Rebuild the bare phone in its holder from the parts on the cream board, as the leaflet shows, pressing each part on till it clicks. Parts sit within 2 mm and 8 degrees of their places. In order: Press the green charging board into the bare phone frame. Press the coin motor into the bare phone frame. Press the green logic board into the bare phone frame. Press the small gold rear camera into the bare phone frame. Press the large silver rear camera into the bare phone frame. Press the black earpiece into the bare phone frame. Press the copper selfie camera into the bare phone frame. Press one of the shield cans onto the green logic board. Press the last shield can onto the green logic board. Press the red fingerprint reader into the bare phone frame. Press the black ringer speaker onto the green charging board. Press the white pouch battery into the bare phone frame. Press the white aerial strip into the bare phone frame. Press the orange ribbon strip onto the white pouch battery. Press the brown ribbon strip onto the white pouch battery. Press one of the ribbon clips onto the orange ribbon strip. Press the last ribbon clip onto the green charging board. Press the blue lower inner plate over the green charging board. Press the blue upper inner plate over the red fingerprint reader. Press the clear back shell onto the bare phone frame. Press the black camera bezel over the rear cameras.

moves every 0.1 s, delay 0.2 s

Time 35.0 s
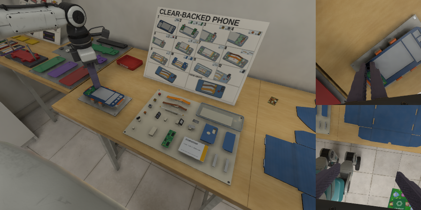C546 R591526240500600500588500453128e611494177 L434603377500600501552500415009e395528313 E528546

L502502498
hold
hold
hold
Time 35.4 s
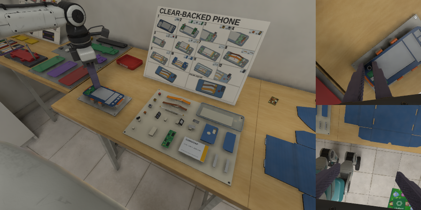C546 R591526240500600500588500453128e611494177 L434603377499600501552501415018e395527313 E528546

hold
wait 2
L500494499
L501486499500499499500
L507478495500497499500e500492499
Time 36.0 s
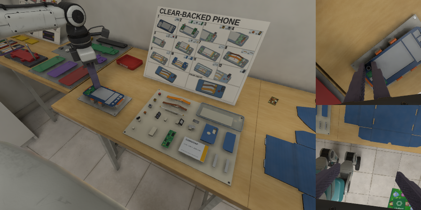C546 R591526240500600500588500453128e611494177 L434603376499600500552501415014e395527313 E528546

L514476489500496500520e500489498
L524480480500495500500
L534488471499493500500
L539495466499492500500
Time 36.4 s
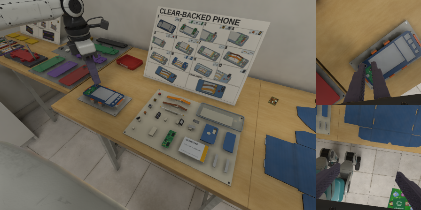C546 R591526240500600500588500453128e611494177 L439594373500600501556501417014e394524312 E528546

L541499466500492500500
L542500465500493500500e511491506
L543500465499493500500e515488508
L542500465499493499500e517489509
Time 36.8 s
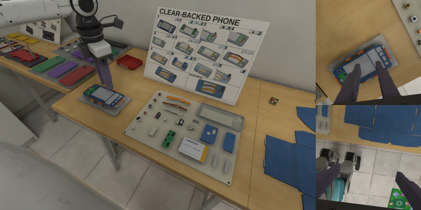C546 R591526240500600500588500453128e611494177 L456592358499600501565501424034e397522313 E528546

L542500465499493499500
L542500465499492499500
L542501465499492499500
L542500465499493499500e532486511
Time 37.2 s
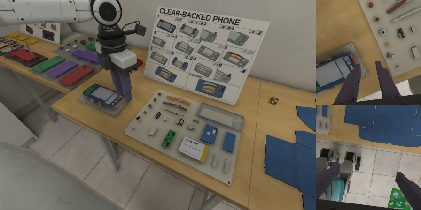C546 R591526240500600500588500453128e611494177 L472591345499600501572501431034e403518316 E528546

L542500465500493499500e536484510
L542501465500492500500e539487510
L540503465499492499500e541490508
L535510470499493499500e537494506
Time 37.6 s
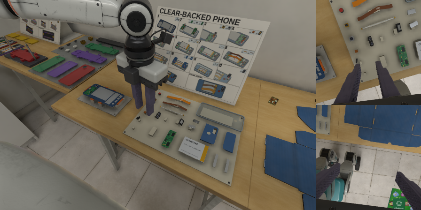C546 R591526240500600500588500453128e611494177 L493592328499600501581501441034e422511323 E528546

L528517477499493499500e532499505
L517520487500494499500e521504505
L507519495500495499500
L502515498
